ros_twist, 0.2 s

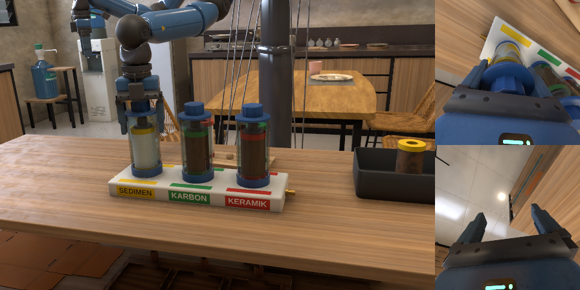R 621 -150 294, 0 0 -100, 0 100 0, 94. L 565 527 159, 0 0 -100, -94 34 0, 78. Base. Camera 732 1419 409, -35 -88 -32, -92 39 -4

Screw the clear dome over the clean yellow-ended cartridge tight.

right_twist: {linear: {x: 0.000, y: 0.000, z: 0.000}, angular: {x: 0.00, y: 0.00, z: 0.00}}
right_gripper: {position: 0.094}
left_twist: {linear: {x: 0.000, y: 0.000, z: 0.000}, angular: {x: 0.00, y: 0.00, z: -2.03}}
left_gripper: {position: 0.068}
cmd_vel: {linear: {x: 0.000, y: 0.000}, angular: {z: 0.00}}
